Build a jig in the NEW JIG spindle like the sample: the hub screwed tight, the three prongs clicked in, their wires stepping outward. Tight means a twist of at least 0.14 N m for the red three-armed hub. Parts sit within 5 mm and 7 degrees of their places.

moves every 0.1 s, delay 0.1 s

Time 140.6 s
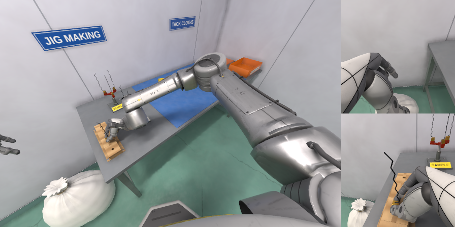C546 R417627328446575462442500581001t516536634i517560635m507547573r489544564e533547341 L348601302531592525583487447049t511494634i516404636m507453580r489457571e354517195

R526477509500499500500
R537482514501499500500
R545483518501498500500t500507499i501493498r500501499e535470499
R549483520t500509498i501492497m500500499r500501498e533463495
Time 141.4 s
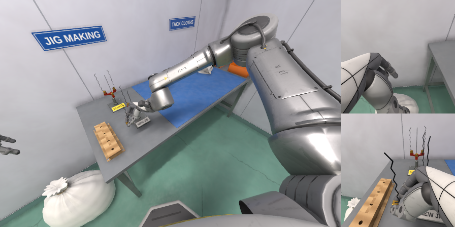C546 R446611341447576462439498579001t516536634i518560635m507548569r489546561e558523339 L348601302531592526583487446049t511494634i516404636m507453580r489457571e353517195

R524486546501497499500t501513496
R513487551501497498500t501513496
R501486551501498497500t501513496
R492487547501498497500t501513496
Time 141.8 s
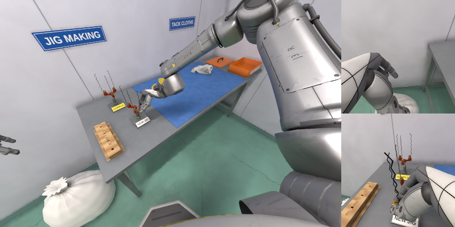C546 R457605360450577460436498577001t516537634i518560635m507548568r489546560e550507333 L348601302531592526583487447049t511494634i516404636m507453580r489457571e353517195

R488491539501499497500t501513496
R489497531501499498500t501513496
R491506519t501513496
R494512510t501513496
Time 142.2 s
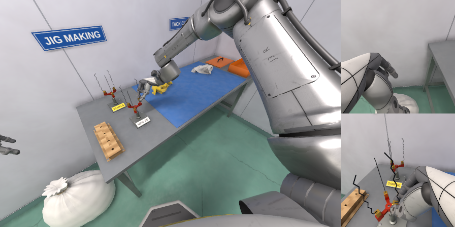C546 R453602378454579459434500575001t516537634i518559635m507548568r489546560e535506331 L348601302531592525583487447049t511494634i516404636m507453580r489457571e354517195

R497509504t501513496
R500504500t500509497i501491497
Rt500505498i501495498
Rt500505498m500500501r500500501
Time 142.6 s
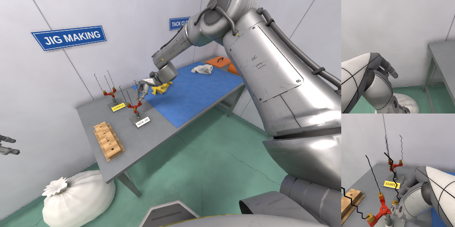C546 R451606381454579460434500575001t516536634i518560635m507548568r489546560e532511332 L348601302531592525583487447049t511494634i516404636m507453580r489457571e353517195

Rt500506498
Rt500506499m500500502
R501499500500500499500
R500500500499500497500
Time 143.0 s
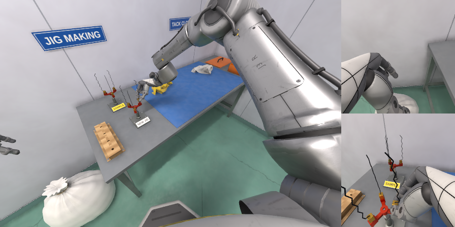C546 R451606381454579460434500575002t516536634i518560635m507548569r489546561e532511333 L348601302531592525583487447049t511494634i516404636m507453580r489457571e353517195

R499501499499500496500
R499503499t500506498r500499501
R501504499500500499500
R502505500
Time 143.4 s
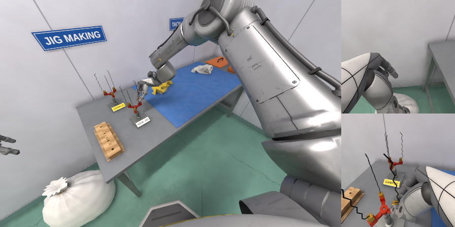C546 R451607381457580459434503575002t516536634i518560635m507548570r489546562e528510331 L348601302531592526583487447049t511494634i516404636m507453580r489457571e354517195

R502505500
hold
R501500499
hold
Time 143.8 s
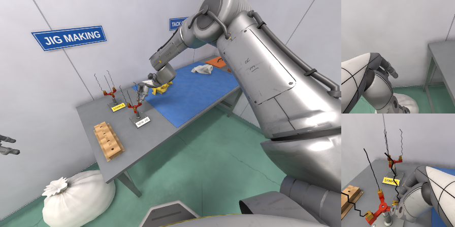C546 R451609381457580459434504575002t516536634i518560635m507548570r489545562e528512332 L348601302531592525583487446049t511494634i516404636m507453580r489457571e353517195

hold
R501501499t500504499i500496499
R501503500499500501500t500501500i500499500
Rt500499500i500501500
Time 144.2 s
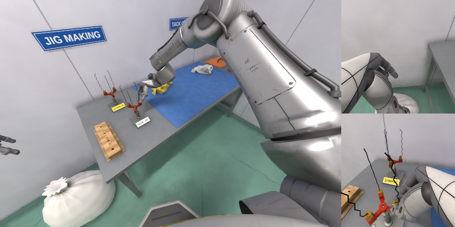C546 R451609381457581459434503575002t516536634i518560635m507548570r489545562e528512332 L348601302531592526583487447049t511494634i516404636m507453580r489457571e353517195

R502499499
R502492498t500499500i500501500
R501487498501500499500t500499500i500501500
R501489498t500498500i500502500
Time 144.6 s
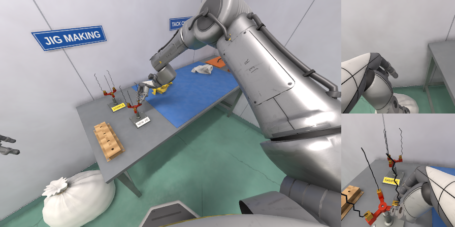C546 R451609381457580458434504575004t516534634i518562635m507548570r489545562e528512332 L348601302531592525583487447049t511494634i516404636m507453580r489457571e353517195

Ri500503500m500500501r500500501
Rt500499500i499505500m500501503r500499505
Rt500501500m500499507r500499506
Rt500501500r500499506
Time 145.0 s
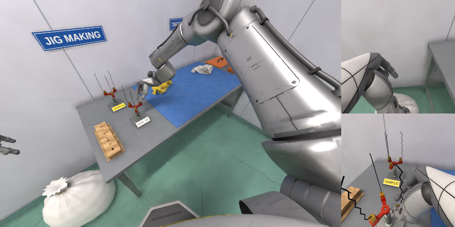C546 R451606381458581459434504575007t516533634i518564635m507549571r489545564e528510331 L348601302531592526583487447049t511494634i516404636m507453580r489457571e353517195

Rm499499503r500499504
Rm499500502r500499503
Rm499500502
hold
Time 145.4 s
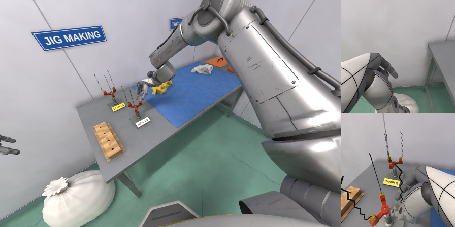C546 R451607381458581459434504575007t516534634i517567635m507547577r489544570e528510331 L348601302531592526583487447049t511494634i516404636m507453580r489457571e353517195

Rt500502500i500498500m500500502
Rt501504500i500496500m500500502
Rt501504500
Rt500504500i500496500
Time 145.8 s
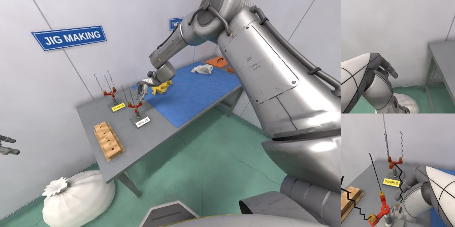C546 R451607381458581459434504575005t516535634i517566635m507547580r489543571e528510331 L348601302531592525583487447049t511494634i516404636m507453580r489457571e353517195

Rt500504500i500496500
Ri501496500
Rt501504500i501495500
Rt501504500i501495500
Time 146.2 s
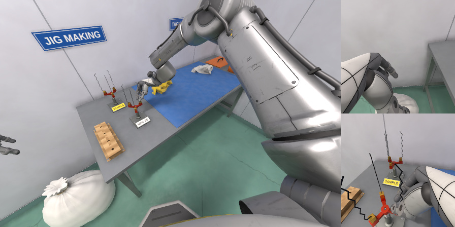C546 R451607381458581459434504575000t517540634i517561635m506547580r489543571e528510331 L348601302531592525583487447049t511494634i516404636m507453580r489457571e353517195

Ri500495500
Rt501504500
R502499499t501505499i501494498m500500499
R504501501t502519493i504480492m500500497r500500498
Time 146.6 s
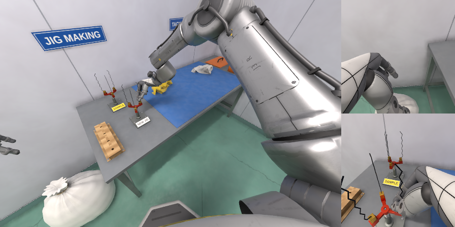C546 R451607381458581459434504575000t517543635i518557636m506547580r489543571e528510331 L348601302531592525583487447049t511494634i516404636m507453580r489457571e353517195

R505503502t502520492i504479491m500500496r500500497
R505504501t501511496i502489496r500500497
R505506500t500504499i501495499m500500497r500500497
R504508499t502520492i504480491m500500497r500500497
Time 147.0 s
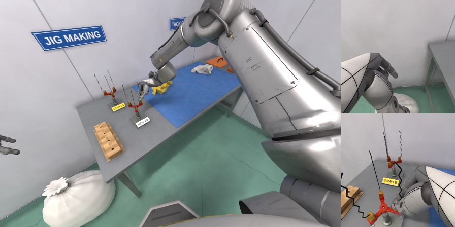C546 R452608382458581459434504575000t518545634i518554635m506547577r489543568e529511332 L348601302531592526583487447049t511494634i516404636m507453580r489457571e353517195

R503510499t504532484i507468482m500500497r500500497
R503512499t505538478i508461475m500500497r500501497
R503513499t505538478m500500497r500501497
Rt505538478m500500497r500501497
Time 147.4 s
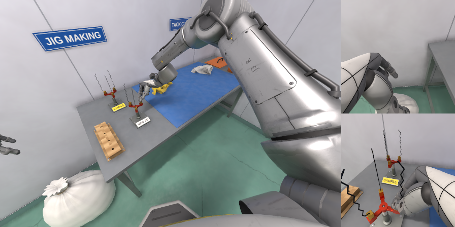C546 R453609382457580459434503575000t518546634i518554635m506547573r489544565e529513334 L348601303531592526583487446049t511494634i516404636m507453580r489457571e353517196

R502512499t505538478m501500497r500501497
R502508499t505538478m501500497
R502504499t505538478m500501498r500501498
R501501498t505538478m500501498r500502499
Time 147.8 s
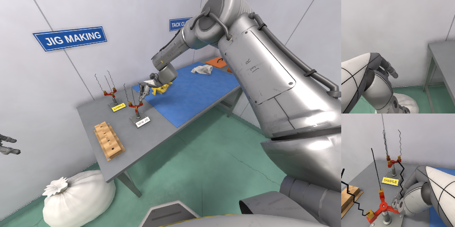C546 R452609382457580459434503575000t518547633i519554635m507547569r489545561e529513334 L348601303531592526583487446049t511494634i516404636m507453580r489457571e353517197

R500499497t505538478i508460474
R500497497t505538478
R500495497t505538478
Rt505537479i508460475
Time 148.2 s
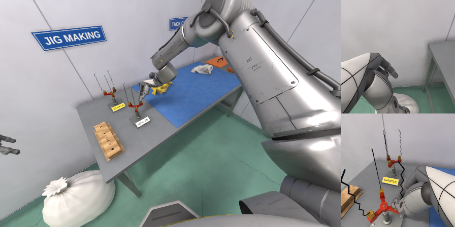C546 R452608381457580459434504575000t518547634i518555636m507548568r489547560e529511332 L348601302531592525583487447049t511494634i516404636m507453580r489457571e353517195

Rt505536480i508461476
Rt505538478i508459474
Rt505538478
Rt505536479i508461476
R501498499t502519490i504478489m500499504r500498503
R501497499t498490499i499510500m500500507r500497507
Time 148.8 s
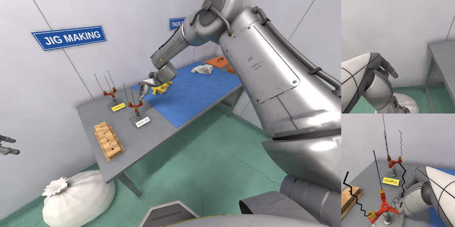C546 R452607381458581459434504575000t518547633i518555636m507548568r489547560e529510332 L348601302531592525583487447049t511494634i516404636m507453580r489457571e353517195

Rt495473500i498526500m499499511r500499508
Rt495473501i498527501m500499508r500498507
Rt497480501m500499506r500499505
R503499500m500500502
